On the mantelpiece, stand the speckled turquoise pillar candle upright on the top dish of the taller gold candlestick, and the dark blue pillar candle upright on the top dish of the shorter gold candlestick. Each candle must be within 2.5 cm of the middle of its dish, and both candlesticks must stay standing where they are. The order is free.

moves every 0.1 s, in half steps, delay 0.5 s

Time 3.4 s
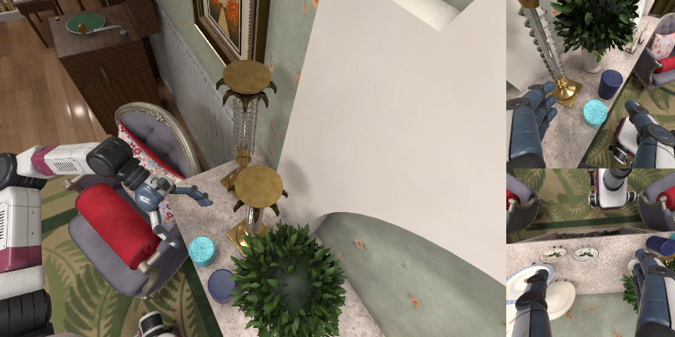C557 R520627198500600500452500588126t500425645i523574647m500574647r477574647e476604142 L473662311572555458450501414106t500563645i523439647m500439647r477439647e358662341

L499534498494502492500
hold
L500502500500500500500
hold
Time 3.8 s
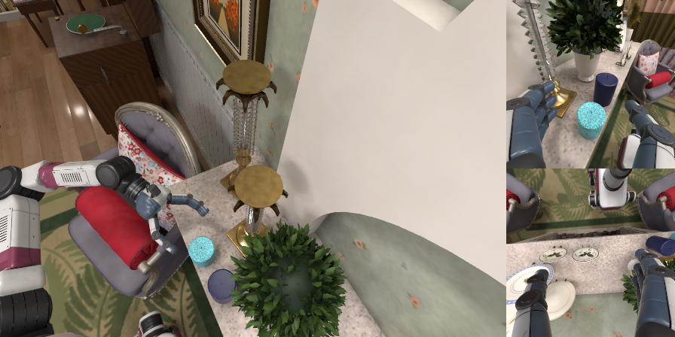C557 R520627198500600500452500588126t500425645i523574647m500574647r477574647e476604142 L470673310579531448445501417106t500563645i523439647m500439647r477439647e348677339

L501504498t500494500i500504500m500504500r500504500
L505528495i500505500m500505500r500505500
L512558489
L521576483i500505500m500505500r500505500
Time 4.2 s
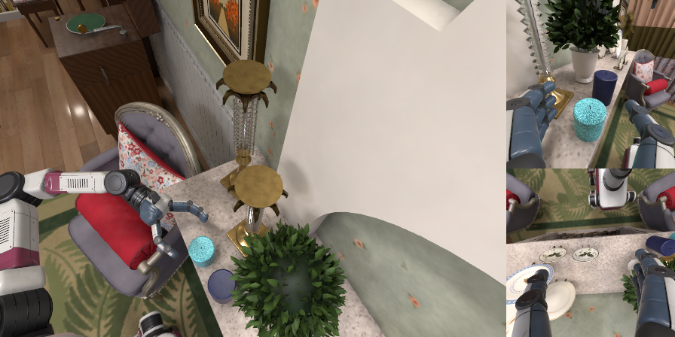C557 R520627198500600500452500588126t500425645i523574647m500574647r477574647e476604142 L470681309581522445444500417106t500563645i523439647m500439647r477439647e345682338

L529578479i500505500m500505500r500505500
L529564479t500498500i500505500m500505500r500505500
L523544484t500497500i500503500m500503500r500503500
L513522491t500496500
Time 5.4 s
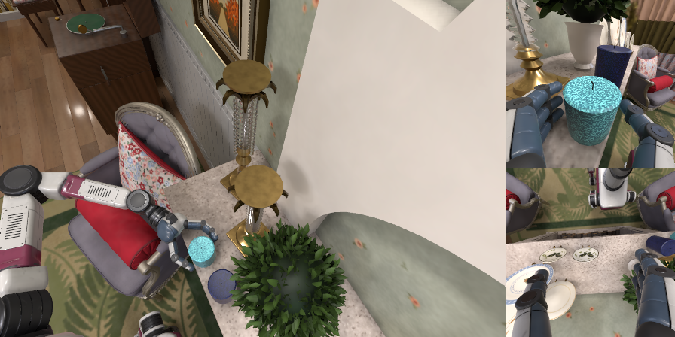C557 R520627198500600500452500588126t500425645i523574647m500574647r477574647e476604142 L478701303581522445444500417085t500553645i523451647m500451647r477451647e352678341

Lt500495500m500504500r500504500
Lt500484498i500508499m500509499r500510499
Lt500475496i500513498m500515498r500515498
hold
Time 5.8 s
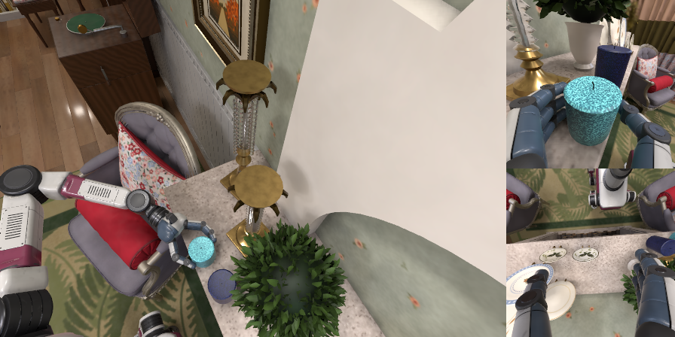C557 R520627198500600500452500588126t500425645i523574647m500574647r477574647e476604142 L478701303581522445444500417070t500546645i523459647m500459647r477458647e352678341

Lt500473495i500516498m500517498r500518498
L498496499
L499484502500498500500i500516498
L501468504500496500500
L500448508500494500500
L499434512500490500500
L498430514498488499500
L499434512499490498500
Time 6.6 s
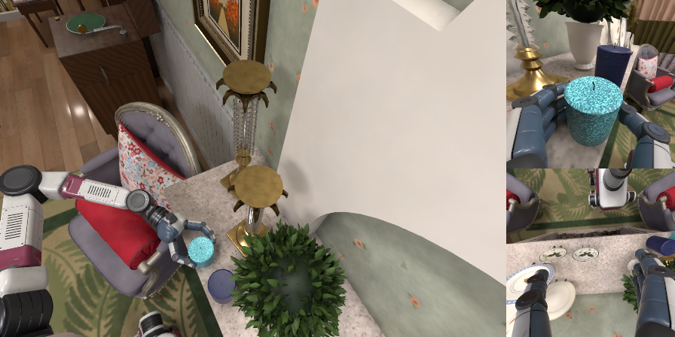C557 R520627198500600500452500588126t500425645i523574647m500574647r477574647e476604142 L478701303581522445444500417066t500544645i523461646m500460647r477460647e352678341

L500458508501494498500
hold
hold
hold
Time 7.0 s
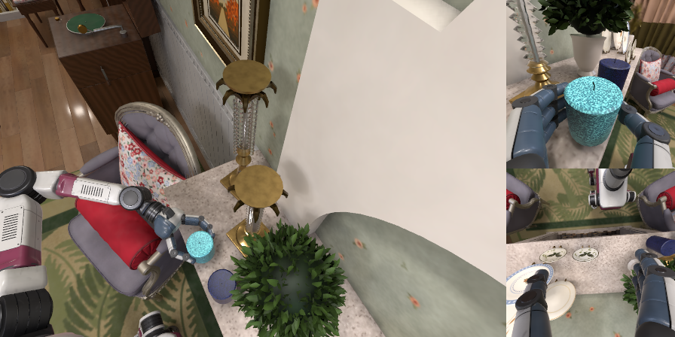C557 R520627198500600500452500588126t500425645i523574647m500574647r477574647e476604142 L478691305583522449448500415066t500545645i523462646m500461647r477460647e350678340

L500464506500494500500
L500426515500486500500
L498404520500482500500
L500398523500482500500
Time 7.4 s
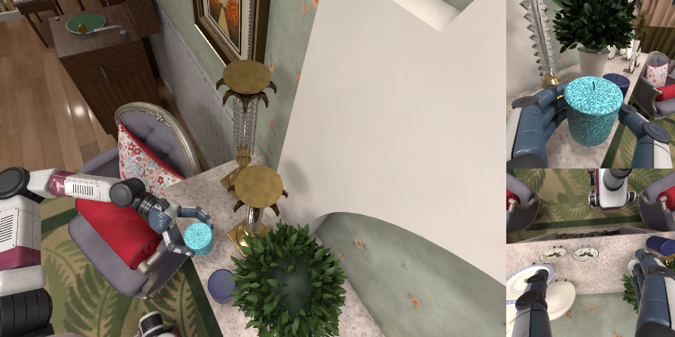C557 R520627198500600500452500588126t500425645i523574647m500574647r477574647e476604142 L478682307586521453452500412066t500545645i523462646m500461647r477460647e349678339

L499394525500480500500
L501394525500480500500
L502394523500480500500
L501394525500480500500e524458503
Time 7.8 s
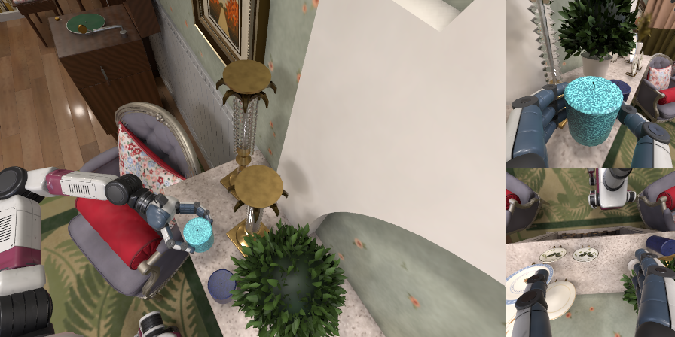C557 R520627198500600500452500588126t500425645i523574647m500574647r477574647e476604142 L478675309588522458456500410066t500545645i523462646m500461647r477460647e348677339

L503394526499478498500e527458501
L505396526499478498500e532450499
L505392526501478498500e532446497
L505394526500478500500e535442493
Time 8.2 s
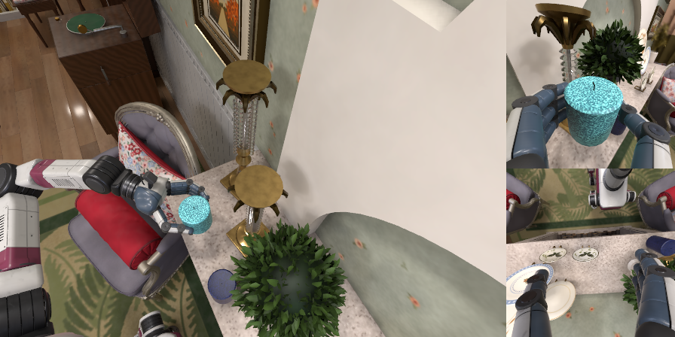C557 R521627198500600500452500588126t500425645i523574647m500574647r477574647e476604142 L478655314593522469468500405066t500545645i523462646m500461647r477460647e351670340

L507396527500478500500e540440491
L511396528500478500500e541440487
L514398531501478498500e542432479
L515398534502476499500e539428472
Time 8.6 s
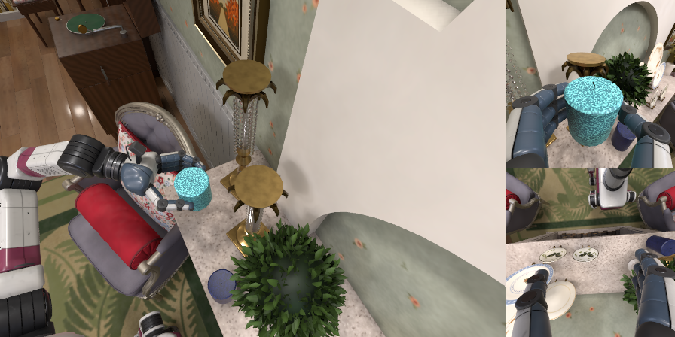C557 R521627198500600500452500588126t500425645i523574647m500574647r477574647e476604142 L479630320597522485485500401066t500545645i523462646m500461647r477460647e356660340

L520402539502476499500
L525406545501476498500
L534418556500472500500
L543430567502472501500
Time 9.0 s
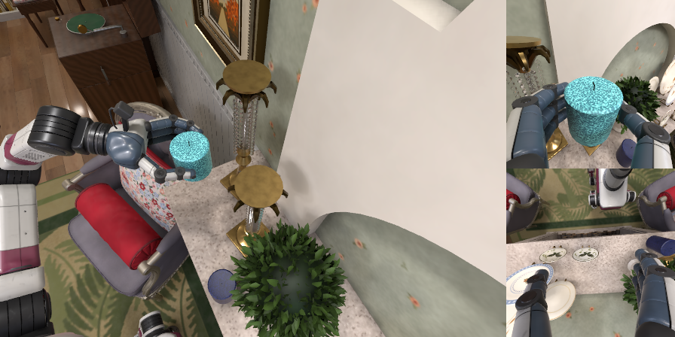C557 R520627198500600500453500588126t500425645i523574647m500574647r477574647e476604142 L480607327598522501501499400066t500545645i523462646m500461647r477460647e365647338

L551452575502472499500
L557474583502472499500e573472469
L559496584501474498500e573488479
L558512579501478498500
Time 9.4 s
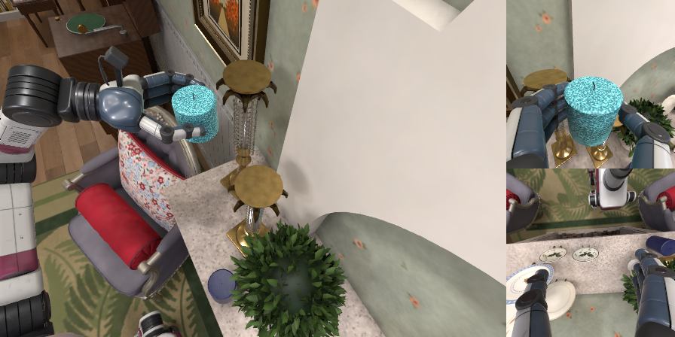C557 R520627198500600500452500588126t500425645i523574647m500574647r477574647e476604142 L484586335596522517517500402066t500545645i523462646m500461647r477460647e375632331

L549518562502486499500
L538518542502492499500
L521510523502494499500
hold
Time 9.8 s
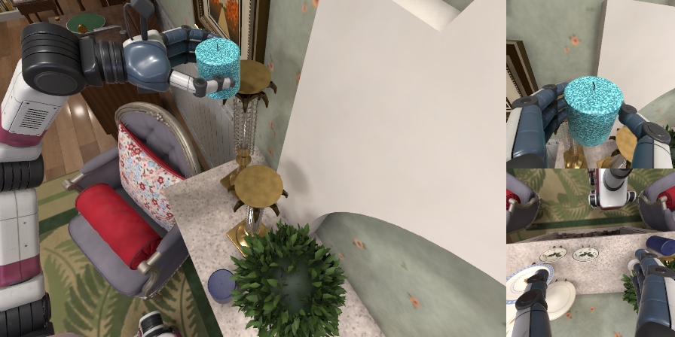C557 R520627198500600500452500588126t500425645i523574647m500574647r477574647e476604142 L495575351591522536537500407066t500545645i523462646m500461647r477460647e390621322

hold
hold
L499512504
L498522508
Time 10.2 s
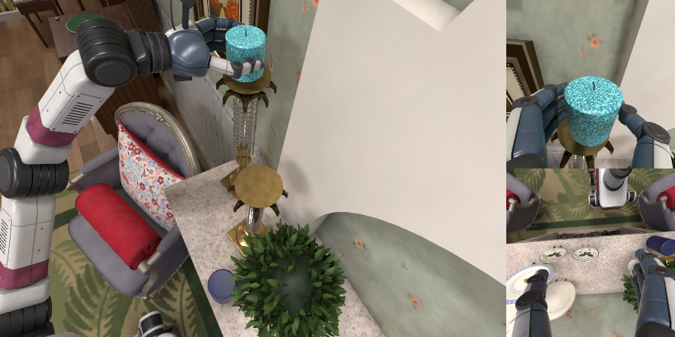C557 R521627198500600500452500588126t500425645i523574647m500574647r477574647e476604142 L506578365587522545546499411066t500545645i523462646m500461647r477460647e402621319

L496522507
L495514503
L499506498
L501502498
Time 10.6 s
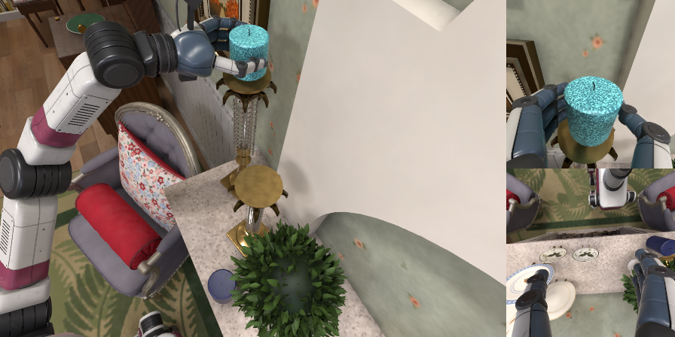C557 R520626198500600500453500588126t500425645i523574647m500574647r477574647e476604142 L506578366586521546548500412066t500545645i523462646m500461647r477460647e402621319

hold
hold
Lt500486499i500508499m500508499r500509499
L500500500t500499500i500500501m500500501r500500501
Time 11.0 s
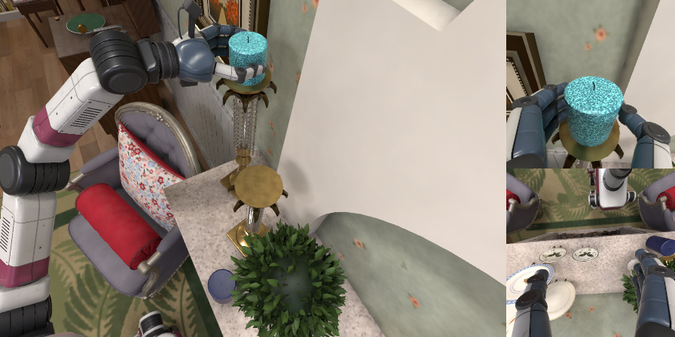C557 R520627198500600500452500588126t500425645i523574647m500574647r477574647e476604142 L506583367586521547548500412066t500545645i523462647m500461647r477460647e399623322

Lt500501500i500498500m500498500r500498500
Lt500502500i500497500m500497500r500497500
Lt500503500i500497500m500497500r500497500
Lt500506500i500491500m500492500r500493500
L499498502t500506500i500492500m500493500r500494500
Lt500502500
Lt500501500
L490500493t500508500i500490500m500490500r500490500
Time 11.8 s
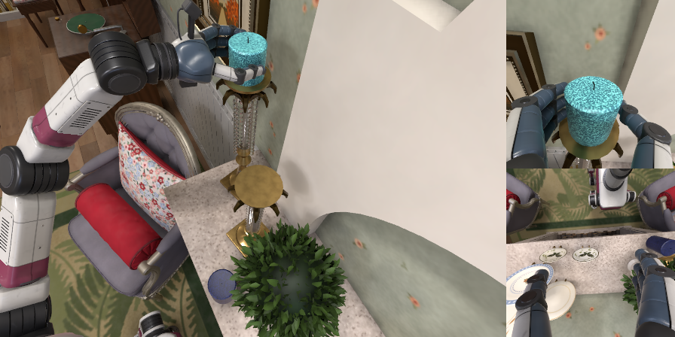C557 R520627198500600500452500588126t500425645i523574647m500574647r477574647e476604142 L506583367586521547548500412071t500547645i523459647m500458647r477457647e399623322

L475498487t500512500i500488500m500488500r500488500
L451494476
L433496464499502502500e437508515
L426504447499508504500t500503500e430516519
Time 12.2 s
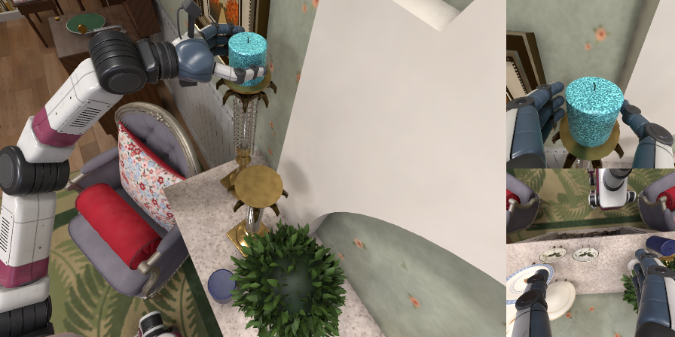C557 R520627198500600500452500588126t500425645i523574647m500574647r477574647e476604142 L506582367586521547548500412082t500551645i523452647m500452647r477452647e399623322

L427516435497514503500t500501500e427526523
L439536429496520505500e439542532
L455556425498526508500e450552536
L471570427498528508500e456552531
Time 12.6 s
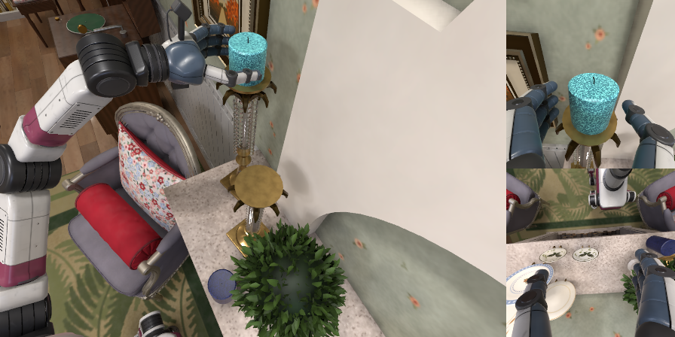C557 R521627198500600500452500588126t500425645i523574647m500574647r477574647e476604142 L502582365586521547548500412099t500559645i523442647m500442647r477442647e392623323

L483578429496528507500e461552526
L489580430496526505500
L494584434498526506500
L498586435498526506500
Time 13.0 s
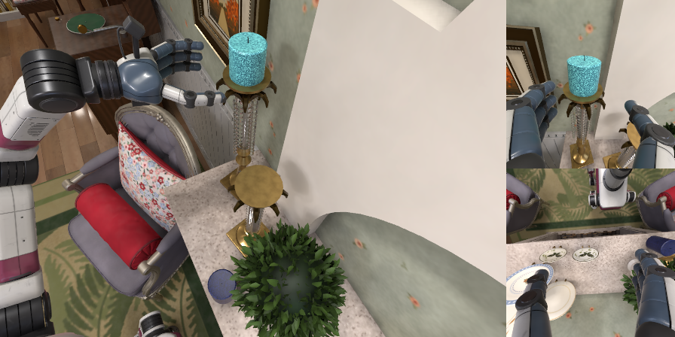C557 R520626198500600500452500588126t500425645i523574647m500574647r477574647e476604142 L485586350589523539540500408106t500563645i523440647m500440647r477440647e378629329

L500588435498526506500
L500588435498526506500
L500588435498526506500
L500588435500526506500
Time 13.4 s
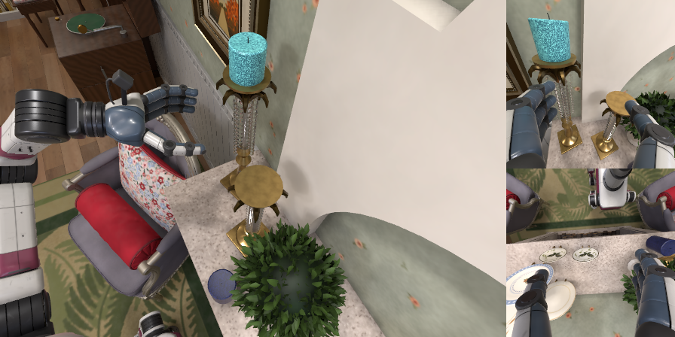C557 R521627198500600500452500588126t500425645i523574647m500574647r477574647e476604142 L480602335594526521522500402106t500563645i523439647m500439647r477440647e368640335

L500586435500526506500
L500586435500526506500
L500584434498526506500
L502584434498526506500
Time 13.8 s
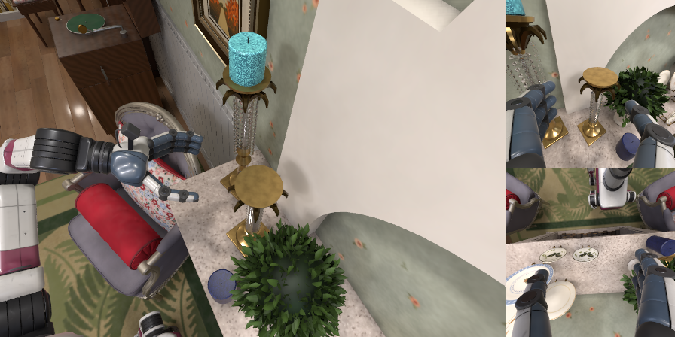C557 R520627198500600500452500588126t500425645i523574647m500574647r477574647e476604142 L480620320595530504504500400106t500563645i523439647m500439647r477440647e363650338

L504586437501526504500
L505588439501526504500
L506586441501524504500
L509578455501518504500
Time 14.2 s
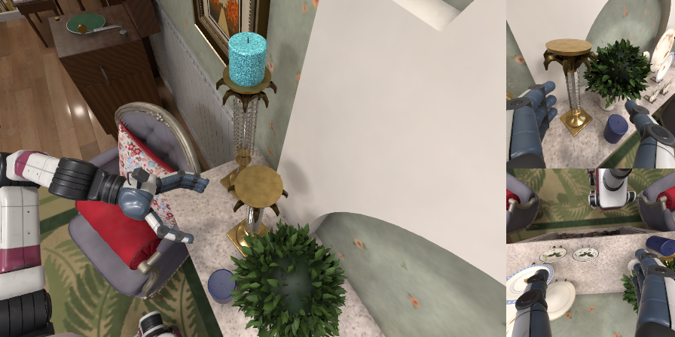C557 R520627198500600500452500588126t500425645i523574647m500574647r477574647e476604142 L479639306593533487486501401106t500563645i523439647m500439647r477440647e360657340

L509566469501512502500
L505540483
L502516494
hold
